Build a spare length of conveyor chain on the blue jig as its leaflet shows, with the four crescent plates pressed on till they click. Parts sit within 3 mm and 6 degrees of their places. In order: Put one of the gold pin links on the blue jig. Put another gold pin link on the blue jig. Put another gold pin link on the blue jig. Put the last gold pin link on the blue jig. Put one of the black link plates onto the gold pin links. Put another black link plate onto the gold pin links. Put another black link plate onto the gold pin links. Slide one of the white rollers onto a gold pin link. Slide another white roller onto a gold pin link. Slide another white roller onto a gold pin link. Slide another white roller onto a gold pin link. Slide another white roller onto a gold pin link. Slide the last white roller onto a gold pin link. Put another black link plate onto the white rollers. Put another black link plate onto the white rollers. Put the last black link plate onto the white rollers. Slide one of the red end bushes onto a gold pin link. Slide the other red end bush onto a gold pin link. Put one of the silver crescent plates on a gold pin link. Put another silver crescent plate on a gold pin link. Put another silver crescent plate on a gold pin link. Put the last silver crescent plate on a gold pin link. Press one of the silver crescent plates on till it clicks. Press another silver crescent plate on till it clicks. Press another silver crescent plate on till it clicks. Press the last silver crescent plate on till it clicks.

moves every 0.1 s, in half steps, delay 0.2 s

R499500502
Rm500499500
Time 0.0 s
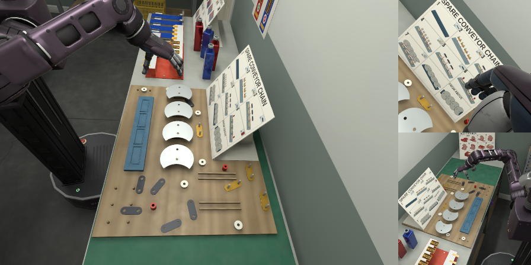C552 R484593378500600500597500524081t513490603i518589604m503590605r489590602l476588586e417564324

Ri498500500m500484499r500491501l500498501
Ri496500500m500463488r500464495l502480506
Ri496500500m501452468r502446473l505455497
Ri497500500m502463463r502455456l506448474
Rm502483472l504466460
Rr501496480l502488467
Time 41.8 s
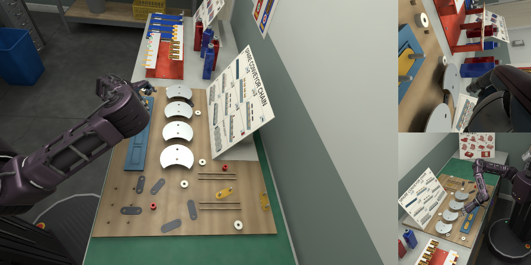C552 R472648403563578500522482596059t513490603i513586605m505537563r492534555l482533550e470591327

R560478445522526520500e533510421
R561486443524528521500e531518422
R561490443522528520500e526520424
R561492443522526520500e521520424
R559494447523526518500e518524427
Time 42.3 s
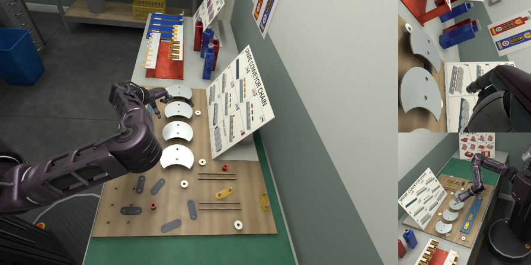C552 R489643387546588505551469580059t513490603i513586605m505537563r492534555l482533550e479594306

R560494445523526518500e513524427
R560494445524526521500e509524428
R560494445524526521500
R560494445523526518500
R558496444523526518500
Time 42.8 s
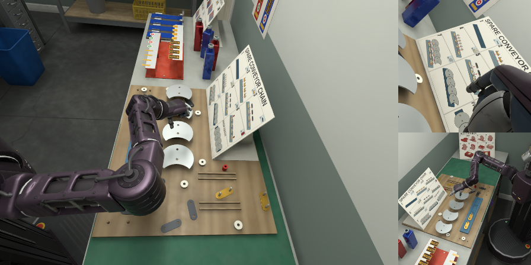C552 R503642374533593514572465561059t513490603i513586605m505537563r492534555l482533550e482600287

R558496444522526520500
R559498442522528520500
R561500443522528520500
R557502446523526518500
R557502446525526519500
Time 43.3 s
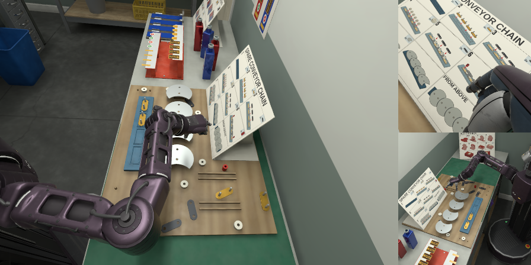C552 R519641360521594527589470534059t513490603i513586605m505537563r492534555l482533550e481607272

R558502444525526519500
R560502445522526520500
R558502444522526520500
R557504446523526518500
R558504444525528519500
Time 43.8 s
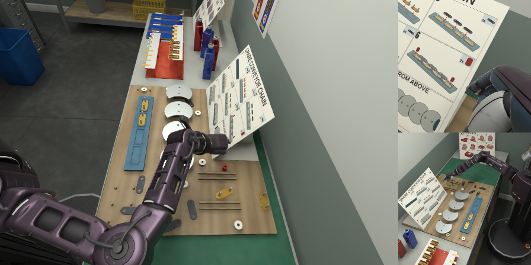C552 R534642346512590543598483507059t513490603i513586605m505537563r492534555l482533550e478612263

R558502444522526520500
R556502445522526520500
R555506447523526518500
R555508447521526517500
R554514449518522514500
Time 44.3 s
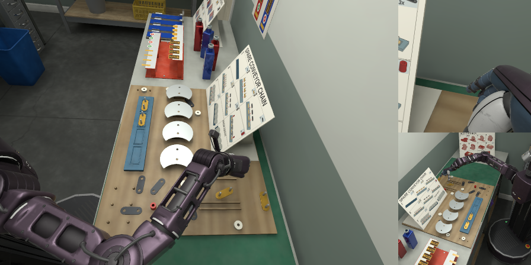C552 R549643332509581558598502482059t513490603i513586605m505537563r492534555l482533550e477614260

R550520454514518513500
R548524453512516512500e503498512
R547526455513514510500e505498515
R547526457511514509500
R544530458510514508500
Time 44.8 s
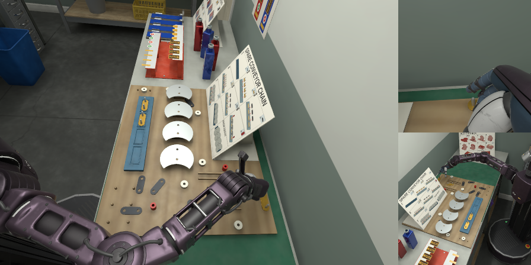C552 R564649318510572569593519467059t513490603i513586605m505537563r492534555l482533550e478614262

R536524465508512508500
R527518472507508505500
R513508486504504502500
hold
R497498501
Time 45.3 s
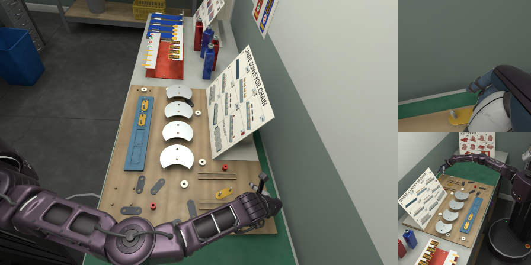C552 R572654311511568572589526462059t513490603i513586605m505537563r492534555l482533550e481616268

hold
R497500501
R497510501
R500520500
R502530501
R502538501
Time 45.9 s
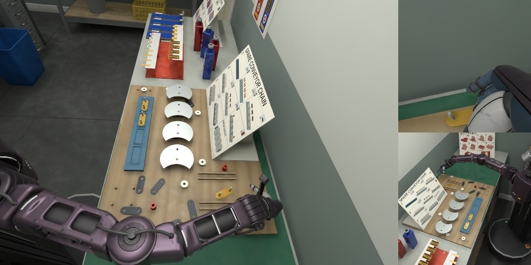C552 R572656311511568572589525462059t513490603i513586605m505537563r492534555l482533550e481617269

R499538502
R500534500
R497528501
R497522501
R493516501
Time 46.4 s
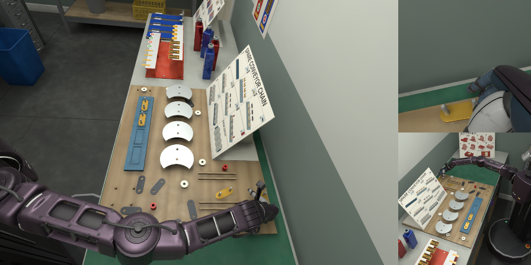C552 R573666311511568572589525462059t513490603i513586605m505537563r492534555l482533550e482621271

R489512500
R483508499
R480502500
R478498501
R477498503
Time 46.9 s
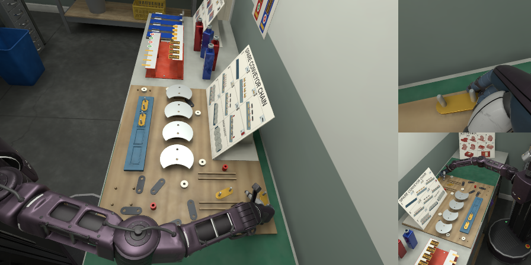C552 R571669311512568572589525462059t513490603i513586605m505537563r492534555l482533550e481622268

R474498504
R471498507i500503499
R473498508
R476496510
R482498507
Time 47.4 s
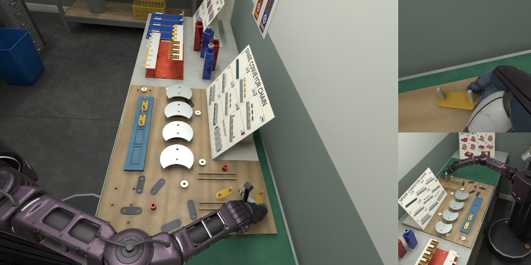C552 R565669312512568572589525462060t513490603i513588604m505537563r492534555l482533550e478620262

R485498505
hold
hold
hold
hold
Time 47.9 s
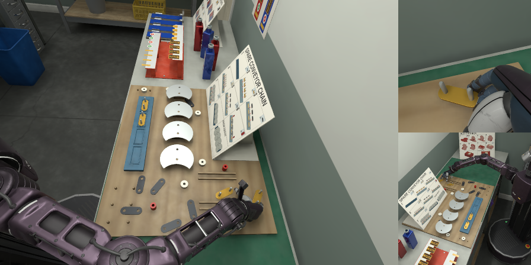C552 R563669313512568572589525462061t513490603i513589604m505537563r492534555l482533550e477620260

hold
R497500503
Ri499499500
R497500503
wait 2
Ri499503499
hold
R501498503i499504499
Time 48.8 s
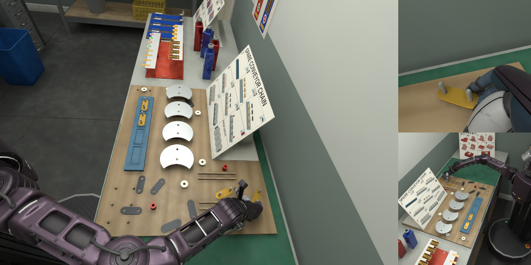C552 R562669314512568572589525462059t513490603i513587605m505537563r492534555l482533550e477620260

R504498502
R506496500i500501500
R504492500i501500500
R502486501
R500478500
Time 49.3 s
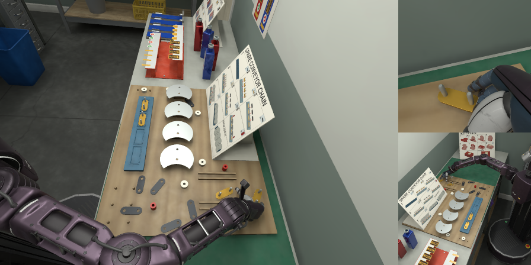C552 R564668314511569572589525462060t513490603i513589604m505537563r492534555l482533550e478620261

R499468502
R497458501
R497450501
R497452501
R497460501e497486501
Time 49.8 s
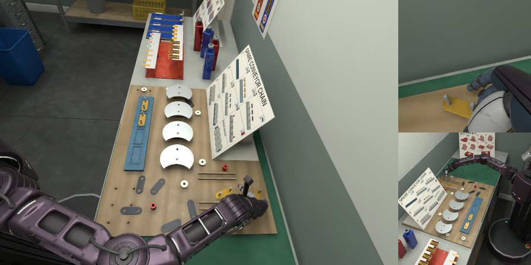C552 R564660314512568572589525462060t513490603i513589604m505537563r492534555l482533550e477618260

R497474501e497486501
R497486501
hold
hold
hold
